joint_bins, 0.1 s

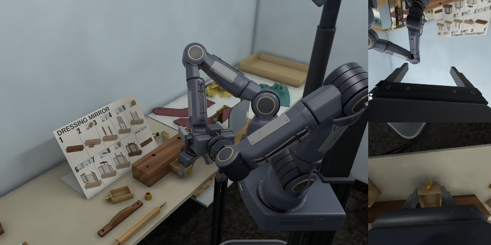R joints 11 58 29 126 -102 57 -36, 378 -140 39, 22 -19 -96, 65 76 0, 56. L joints 16 -7 -6 128 64 77 51, 340 132 427, 31 -94 -16, 95 30 7, 110. Torso joints 576. Base. Camera 398 975 983, -1 -84 -54, -100 1 0

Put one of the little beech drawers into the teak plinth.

128 128 128 128 128 128 128 106 128 128 128 128 128 128 128 255 128 128 128 128
